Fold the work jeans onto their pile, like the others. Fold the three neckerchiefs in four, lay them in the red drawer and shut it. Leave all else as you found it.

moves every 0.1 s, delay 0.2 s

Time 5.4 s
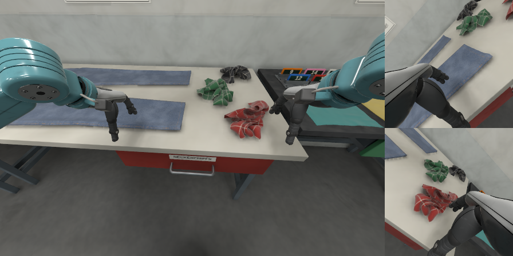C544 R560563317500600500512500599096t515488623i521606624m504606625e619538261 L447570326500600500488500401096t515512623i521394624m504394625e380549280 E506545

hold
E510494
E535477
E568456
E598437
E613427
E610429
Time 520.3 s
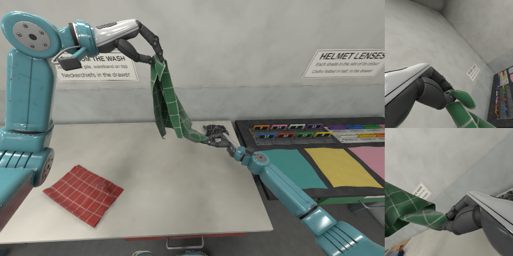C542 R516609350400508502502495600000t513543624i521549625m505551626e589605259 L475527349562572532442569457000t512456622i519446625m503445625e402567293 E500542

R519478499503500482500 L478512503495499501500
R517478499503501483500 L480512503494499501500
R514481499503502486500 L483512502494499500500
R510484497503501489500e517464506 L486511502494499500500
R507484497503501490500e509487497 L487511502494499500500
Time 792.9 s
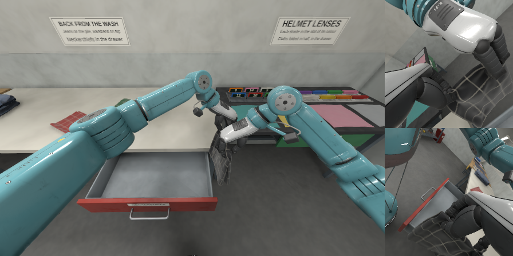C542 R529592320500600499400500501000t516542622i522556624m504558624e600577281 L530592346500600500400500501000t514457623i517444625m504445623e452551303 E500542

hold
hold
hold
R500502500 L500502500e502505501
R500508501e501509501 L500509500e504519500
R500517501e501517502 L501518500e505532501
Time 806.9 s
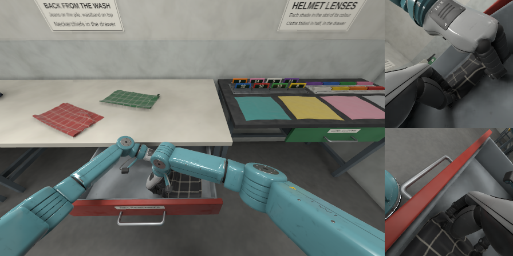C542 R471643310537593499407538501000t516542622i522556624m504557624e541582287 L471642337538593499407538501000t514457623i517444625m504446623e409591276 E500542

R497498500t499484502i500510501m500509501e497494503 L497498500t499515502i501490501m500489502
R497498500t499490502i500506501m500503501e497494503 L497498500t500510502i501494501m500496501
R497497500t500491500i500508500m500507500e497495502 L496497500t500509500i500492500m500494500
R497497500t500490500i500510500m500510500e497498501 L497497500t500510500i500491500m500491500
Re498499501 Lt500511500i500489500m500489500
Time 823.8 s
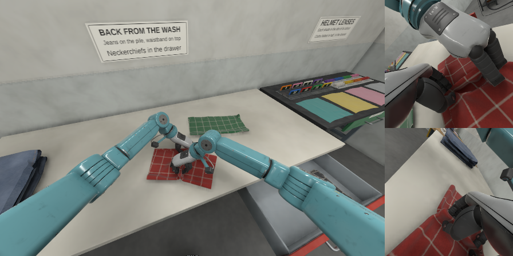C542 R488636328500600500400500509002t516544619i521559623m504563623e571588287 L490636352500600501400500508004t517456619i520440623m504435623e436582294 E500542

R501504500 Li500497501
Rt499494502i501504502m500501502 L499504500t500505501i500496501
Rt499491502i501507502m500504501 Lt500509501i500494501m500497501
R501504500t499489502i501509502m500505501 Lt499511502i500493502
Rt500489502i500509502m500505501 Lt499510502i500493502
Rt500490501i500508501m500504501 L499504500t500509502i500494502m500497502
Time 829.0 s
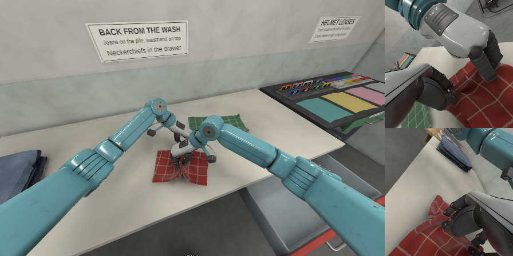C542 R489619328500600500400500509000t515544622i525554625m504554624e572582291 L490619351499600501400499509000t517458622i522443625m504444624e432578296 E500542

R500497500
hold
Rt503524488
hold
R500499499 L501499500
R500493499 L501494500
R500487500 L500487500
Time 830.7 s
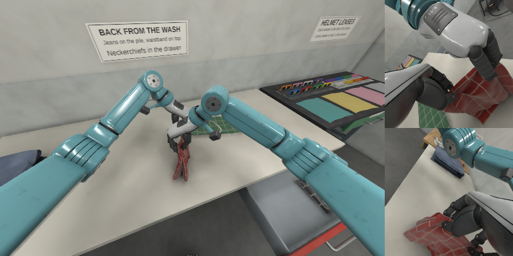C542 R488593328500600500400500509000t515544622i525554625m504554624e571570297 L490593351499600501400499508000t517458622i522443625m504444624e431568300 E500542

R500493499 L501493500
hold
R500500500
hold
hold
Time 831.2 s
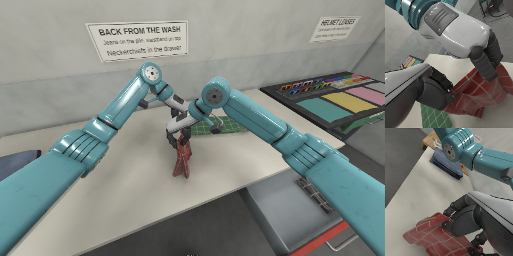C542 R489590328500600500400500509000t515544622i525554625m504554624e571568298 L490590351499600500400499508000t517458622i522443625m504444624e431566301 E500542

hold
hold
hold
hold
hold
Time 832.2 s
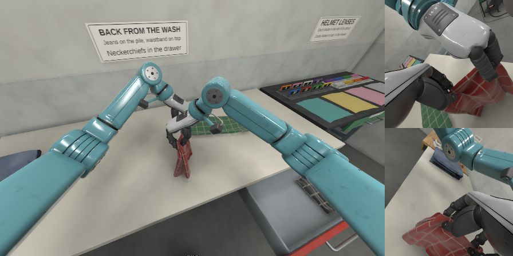C542 R488590328500600500400500509000t515544622i525554625m504554624e571568298 L490590351499600500400499508000t517458622i522443625m504444624e432566301 E500542

hold
R515500499 L514500499
R523500498 L522500499
R499500500 L499500501
R471500502 L471500502e476498499
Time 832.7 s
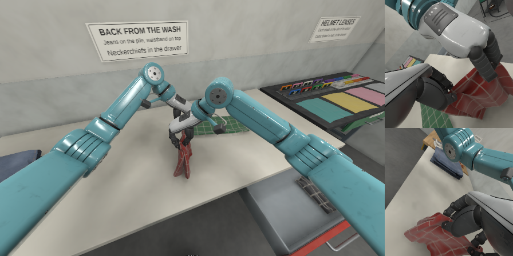C542 R492590328500600500400500509000t515544622i525554625m504554624e573569298 L494590351500600501400500509000t517458622i522443625m504444624e433566301 E500542

R488500500 L487501501e486494501
R521499498 L521500499e510493503
R511499499 L512499499e504497502
R476500502 L476500502
R472500501 L472501503
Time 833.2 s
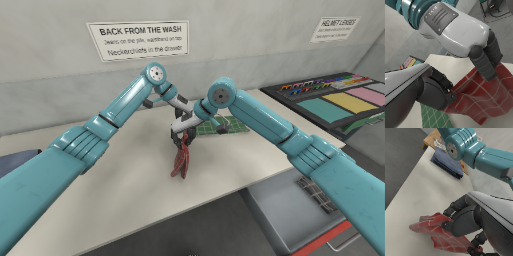C542 R493589328500600500400500509000t515544622i525554625m504554624e574569297 L495589351499600500400499509000t517458622i522443625m504444624e432564302 E500542

R498500499 L498501500
R514500499 L515499499
hold
R498500500
R498500500500500500500 L497501500
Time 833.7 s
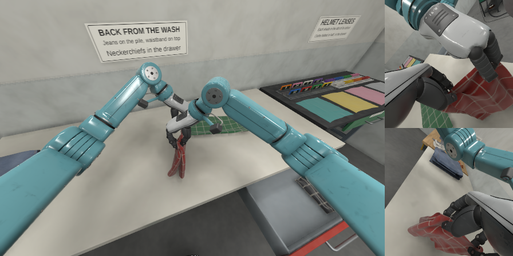C542 R488590328500600500400500509000t515544622i525554625m504554624e570568298 L490589351499600501400499509000t517458622i522443625m504444624e428564302 E500542

hold
hold
hold
hold
hold
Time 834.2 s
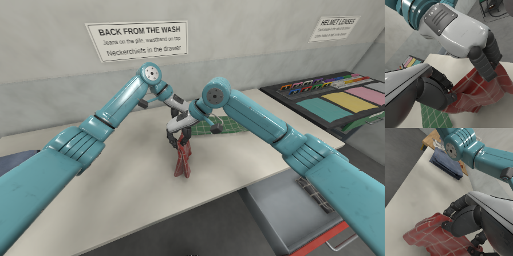C542 R489590328500600500400500509000t515544622i525554625m504554624e571569298 L490590351499600501400499508000t517458622i522443625m504444624e429564302 E500542

hold
hold
hold
hold
hold
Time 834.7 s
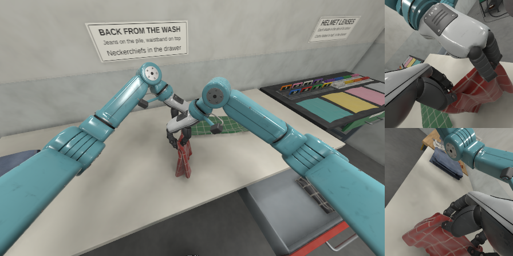C542 R489590328500600500400500509000t515544622i525554625m504554624e571569298 L490590351499600501400499508000t517458622i522443625m504444624e430564302 E500542

hold
hold
hold
hold
hold
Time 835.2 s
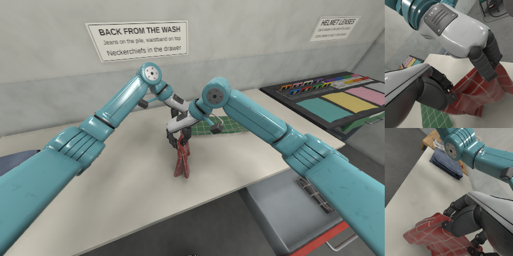C542 R489590328500600500400500509000t515544622i525554625m504554624e571569298 L490590351499600501400499508000t517458622i522443625m504444624e430564302 E500542

hold
hold
hold
hold
hold
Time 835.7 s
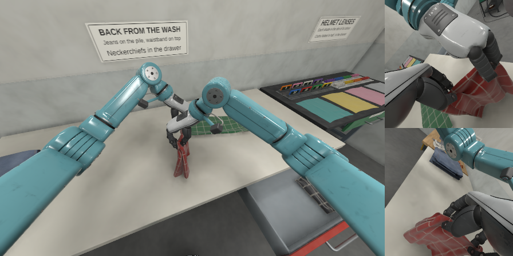C542 R489590328500600500400500509000t515544622i525554625m504554624e571569298 L490590351499600501400499508000t517458622i522443625m504444624e430564302 E500542

hold
hold
hold
hold
hold
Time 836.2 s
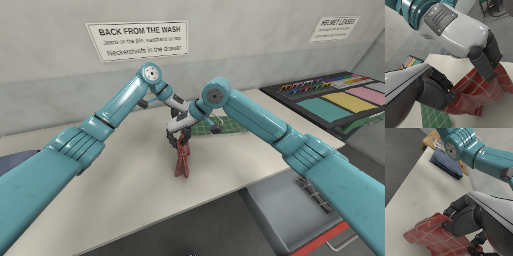C542 R489590328500600500400500509000t515544622i525554625m504554624e571569298 L490590351499600501400499508000t517458622i522443625m504444624e430564302 E500542

B500499500
B497495502
B492488506
B487480511
R501499498 B482472514
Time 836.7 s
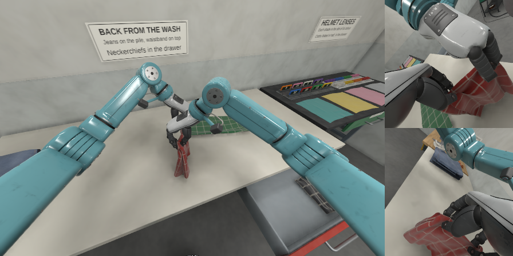C542 R489590328500600500400500509000t515544622i525554625m504554624e571569298 L490590351500600500400500508000t517458622i522443625m504444624e430564302 E500542

B478465518
B474459521
B471454524
B468449526
B466446528
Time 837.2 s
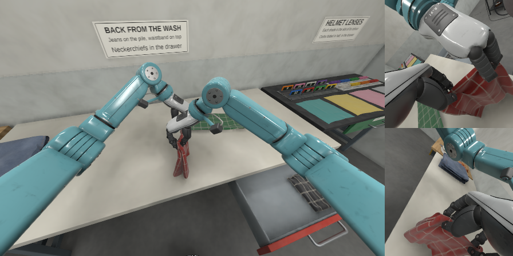C542 R489590328500600500400500509000t515544622i525554625m504554624e570569299 L490590351500600500400500509000t517458622i522443625m504444624e428564304 E500542

B465443529
B464442530
B464442530
B464443529
B466445528
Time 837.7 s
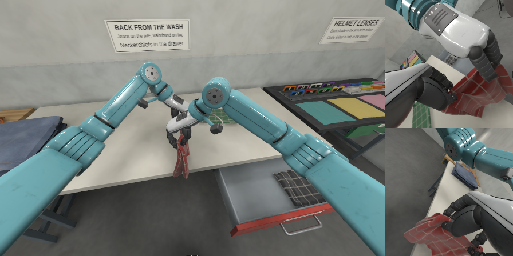C542 R488590328500600500400500509000t515544622i525554625m504554624e569569299 L490590351500600501400499508000t517458622i522443625m504444624e427564304 E500542

B468448526
B470453524
B473458522
B477464519
B482471515
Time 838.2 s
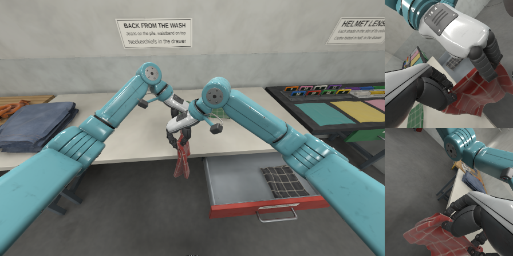C542 R488590328500600500400500509000t515544622i525554625m504554624e569569299 L490590351499600501400499508000t517458622i522443625m504444624e428564304 E500542

B486478511
B491486508
B496494504
hold
hold
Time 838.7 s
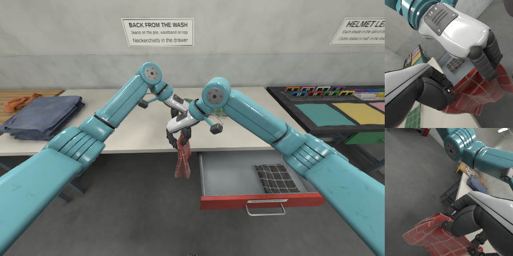C542 R488590328500600500400500509000t515544622i525554625m504554624e571569298 L490589351499600501400499508000t517458622i522443625m504444624e429564302 E500542

hold
hold
hold
hold
hold
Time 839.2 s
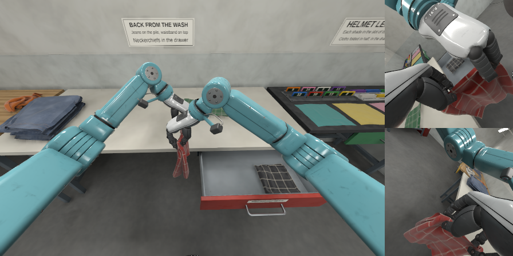C542 R489590328500600500400500509000t515544622i525554625m504554624e571569298 L490590351499600501400499508000t517458622i522443625m504444624e429564302 E500542

hold
hold
hold
hold
hold
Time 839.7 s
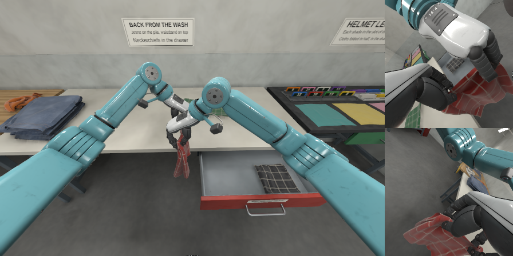C542 R489590328500600500400500509000t515544622i525554625m504554624e571569298 L490590351499600501400499509000t517458622i522443625m504444624e430564302 E500542

hold
R500500500
hold
hold
hold
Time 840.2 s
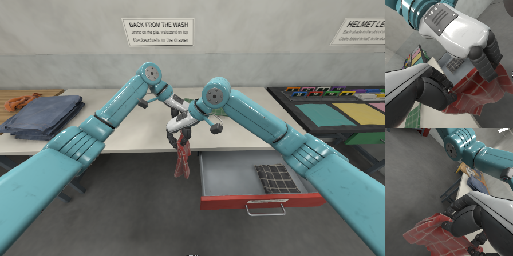C542 R489590328500600500400500509000t515544622i525554625m504554624e571569298 L490590351499600501400499509000t517458622i522443625m504444624e430564301 E500542

hold
hold
hold
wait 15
R502505494500498500500 L501505494500498500500
R505510489500496500500 L501510489500496500500
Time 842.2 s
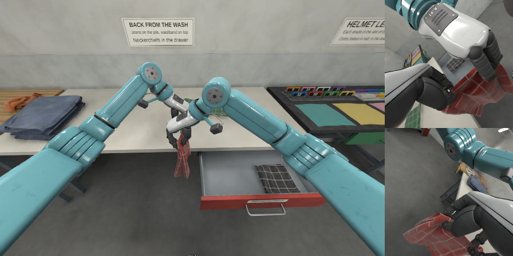C542 R489590328500600500400500509000t515544622i525554625m504554624e571569298 L490590351499600501400499509000t517458622i522443625m504444624e430564301 E500542

R507516486500494500500 L502517486500494499500
R507520487500493500500 L502520487499493499500
R506524492500495500500 L503524492m500507497
R505524497500497500500 L503525497500498500500
R504526499 L503526500
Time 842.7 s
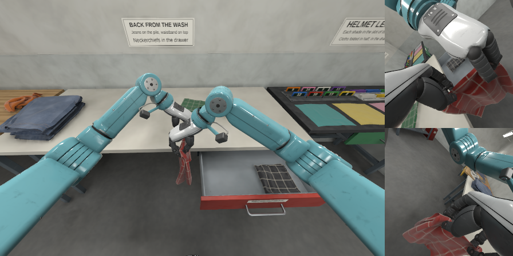C542 R491596323500600500400500501000t515544622i525554625m504554624e575573296 L491596346500600500400500501000t517458622i522443625m504444624e425572298 E500542

R503527500 L503526500
R502526500 L503526500
R502524500 L502525500
R501520500 L501520501
R501515500 L501515500
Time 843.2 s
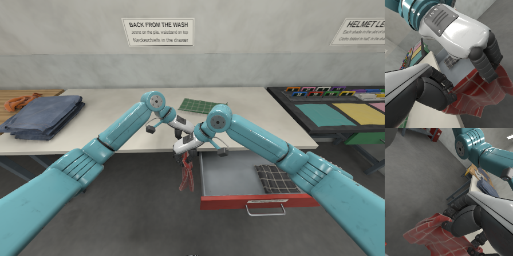C542 R493609322500600500400500498000t515544622i525554625m504554624e577579291 L493609345500600500400500499000t517458622i522443625m503444624e426578295 E500542

R500508500 L500508500
R500503500
hold
hold
hold
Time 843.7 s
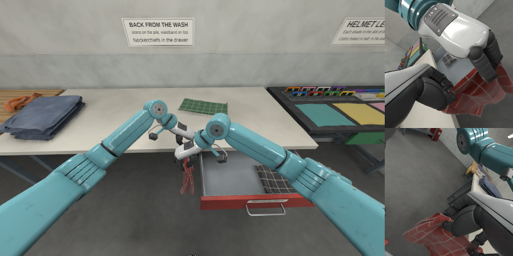C542 R493616322500600500400500499000t515544622i525554625m504554624e577582290 L493616346500600500400500499000t517458622i522443625m503444624e426581293 E500542

hold
R500500500 L500501501
R500505500e499506500 L500505501e501506501
R500513500e499517501 L500513500499500500500e502516501
R500521500499500500500e498526501 L500522500e502526501
R500526501e499530501 L501527501e502530501
R500527500e499530501 L501527501e500530501
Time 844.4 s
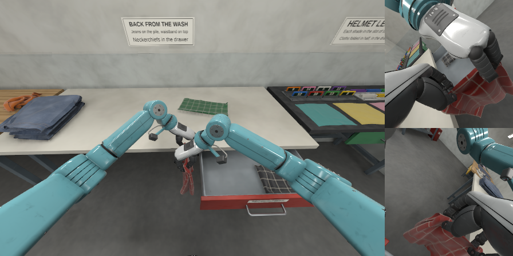C542 R493616322500600500400500499000t515544622i525554625m504554624e577583289 L493616345500600500400500499000t517458622i522443625m503444624e427582293 E500542

R500524500e500528502 L500523500e499528502
R500521500e500526503 L500521500e498527503
R500520500e501525504 L500520500e498526503
R500520500e501525504 L500520500e498526503
R500519500e501524505 L500519500e498526503
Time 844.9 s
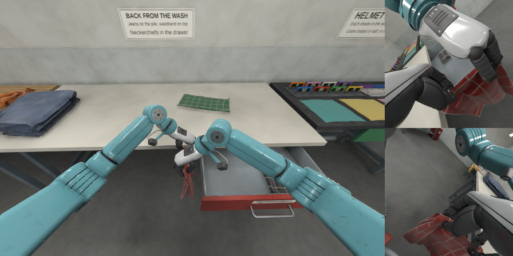C542 R493618317500600499400500499000t515544622i525554625m504554624e576587285 L493618341500600499400500499000t517458622i522443625m503444624e427585289 E500542

R500515499e501523506 L500515500e497525505
Re500517505 Le498517504
L500500500501500500500
R499498500501500500500
hold
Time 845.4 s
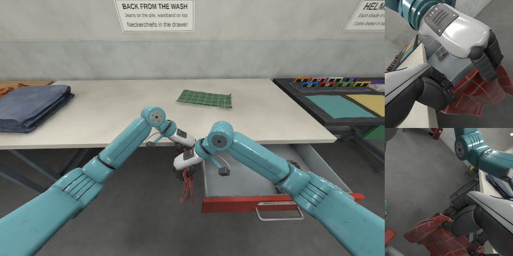C542 R493615312500600499400500499000t515544622i525554625m504554624e577588283 L493615335500600499400500499000t517458622i522443625m503444624e425587286 E500542

R500502500
hold
L500501500
hold
R500500500
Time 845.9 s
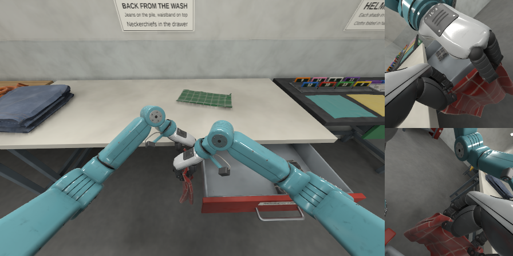C542 R493615312500600500400500499000t515544622i525554625m504554624e577588283 L493615336500600500400500499000t517458622i522443625m503444624e425587286 E500542

hold
hold
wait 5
B500499500
B500497500
B500496500
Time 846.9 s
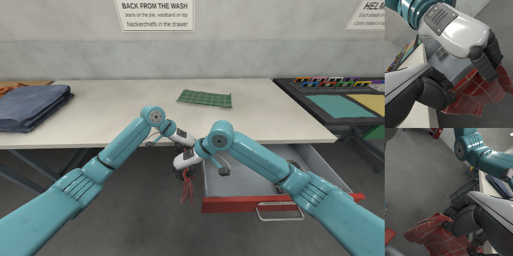C542 R493615312500600500400500499000t515544622i525554625m504554624e577588283 L493615336500600500400500499000t517458622i522443625m503444624e426587286 E500542

B500495500
B500495500
B501494500
B501493500
B500492500
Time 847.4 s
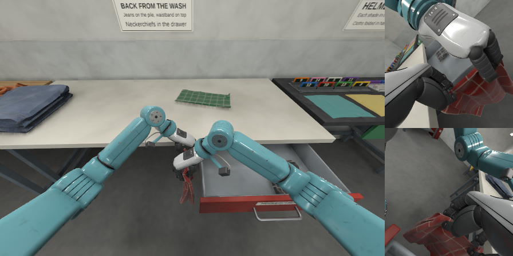C542 R493615312500600500400500499000t515544622i525554625m504554624e576588283 L493615336500600500400500499000t517458622i522443625m503444624e425587286 E500542

B500491499
B500490499
B500489500
B500489500
B500488500
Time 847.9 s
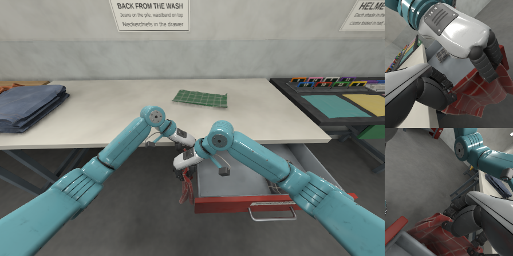C542 R493615312500600500400500499000t515544622i525554625m504554624e576588283 L493615336500600500400500499000t517458622i522443625m503444624e425587286 E500542

B500487500
B501487500
B501486500
B500486500
B500485500
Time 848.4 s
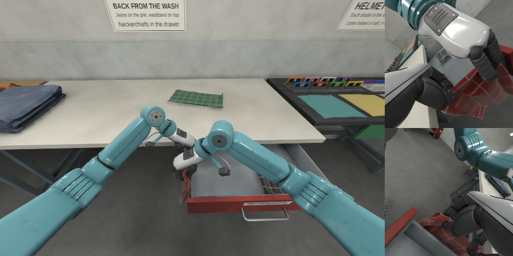C542 R493615312500600500400500499000t515544622i525554625m504554624e576588283 L493615336500600500400500499000t517458622i522443625m503444624e425587286 E500542

B500485499
B500484499
B500484500
B501484500
B501483500
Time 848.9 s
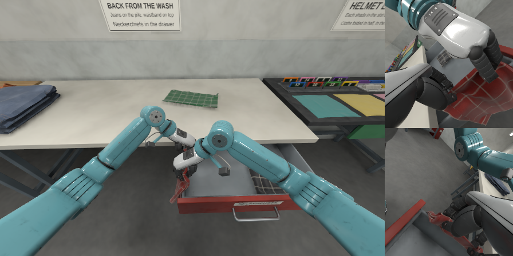C542 R493615312500600500400500499000t515544622i525554625m504554624e576588283 L493615336500600500400500499000t517458622i522443625m503444624e425587286 E500542

B500483500
B500483500
B500483499
B501483499
B501483500
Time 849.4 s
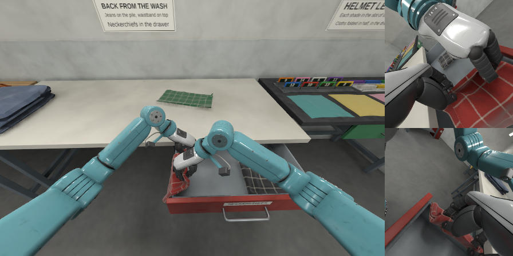C542 R493615312500600500400500499000t515544622i525554625m504554624e577588283 L493615336500600500400500499000t517458622i522443625m503444624e426587286 E500542

B500483500
B500483500
B500483500
B501483500
B501483499
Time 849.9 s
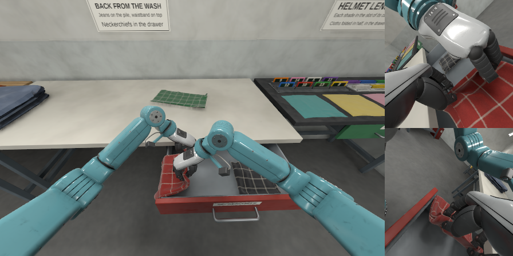C542 R493615312500600500400500499000t515544622i525554625m504554624e576588283 L493615336500600500400500499000t517458622i522443625m503444624e424587287 E500542

B500484499
B500484500
B500485500
Lt502476489 B500485500
B500485500
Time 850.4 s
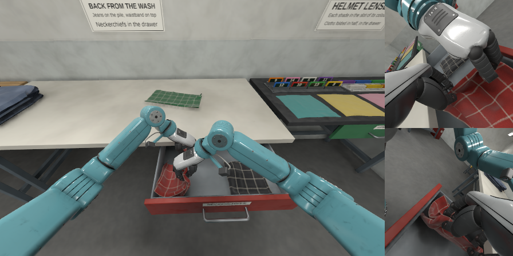C542 R493615312500600500400500499000t515544622i525554625m504554624e576588283 L493615336500600500400500499000t517458622i522444625m503444624e425587287 E500542

Li497517493m501508497 B501486500
B501487500
Li498518492 B500487500
Li501519492m501508496 B500488499
Lt503476488 B500489499
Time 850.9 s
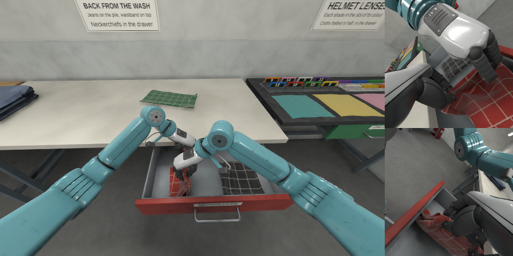C542 R493615312500600500400500499000t515544622i525554625m504554624e577588283 L493615335500600500400500499000t515458623i518443625m504444624e426587286 E500542

B500490500
B500490500
Lt501475488 B500491500
B501491500
B501492500
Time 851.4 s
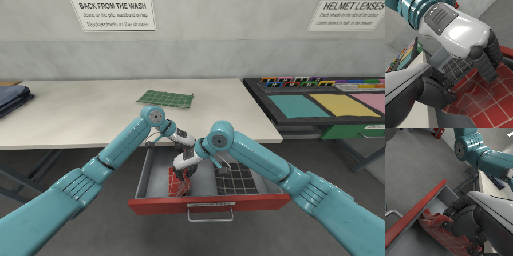C542 R493615312500600500400500499000t515544622i525554625m504554624e576588283 L493615336500600500400500499000t518458623i525444625m505444624e425587286 E500542

B500494500
B500495500
B500495500
B500496500
B500497500
